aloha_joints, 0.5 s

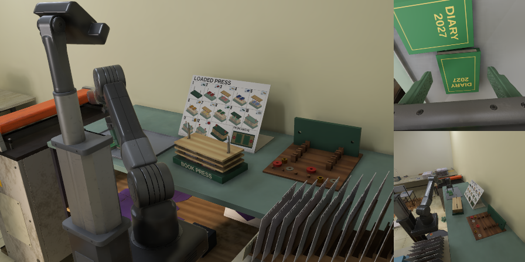R joints -62 61 44 -6 88 155, 441 521 48, -1 -26 -97, 100 -4 0, 90. Torso joints 422. Base. Camera -685 -765 760, 73 56 -39, 59 -81 -7
[-1.077, 1.069, 0.771, -0.112, 1.535, 2.710, 0.82, 0.422, 0.000, 0.000, 0.000]

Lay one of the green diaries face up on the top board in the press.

[-1.072, 1.082, 0.828, -0.113, 1.465, 2.712, 0.82, 0.422, 0.000, 0.000, 0.000]
